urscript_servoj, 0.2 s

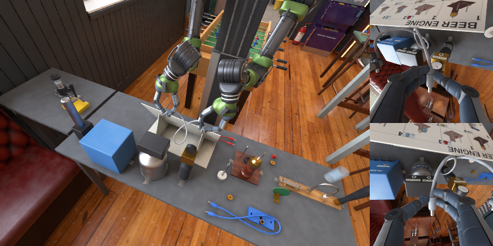R joints -15 20 105 -38 -105 -95, 620 -139 359, 31 14 -94, -19 98 8, 7, tips 0 -11 143, 12 12 146, -12 14 147. L joints -20 23 99 -23 -107 -78, 626 31 352, 31 -40 -86, 15 92 -37, 7, tips 0 12 142, 12 -11 145, -12 -13 147. Torso joints 828. Base. Camera 1060 64 862, -63 -17 -76, -36 93 10
servoj([-0.2574, 0.3531, 1.8264, -0.6633, -1.8317, -1.6624]) # right
rq_move(240) # right
set_thumb([0.000, -0.011, 0.143]) # right
set_index([0.012, 0.012, 0.146]) # right
set_middle([-0.012, 0.014, 0.147]) # right
servoj([-0.3417, 0.4048, 1.7361, -0.4058, -1.8750, -1.3663]) # left
rq_move(242) # left
set_thumb([0.000, 0.012, 0.142]) # left
set_index([0.012, -0.011, 0.145]) # left
set_middle([-0.012, -0.013, 0.147]) # left
set_torso([0.828])
set_base([0.000, 0.000, 0.0000])

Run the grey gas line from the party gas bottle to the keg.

servoj([-0.2326, 0.3888, 1.6667, -0.5976, -1.8444, -1.6479]) # right
rq_move(255) # right
set_thumb([0.000, 0.006, 0.134]) # right
set_index([0.012, -0.003, 0.139]) # right
set_middle([-0.012, -0.005, 0.139]) # right
servoj([-0.3159, 0.4390, 1.5940, -0.2988, -1.8778, -1.3759]) # left
rq_move(255) # left
set_thumb([0.000, -0.014, 0.127]) # left
set_index([0.012, 0.013, 0.133]) # left
set_middle([-0.012, 0.014, 0.132]) # left
set_base([0.000, 0.000, -0.0001])
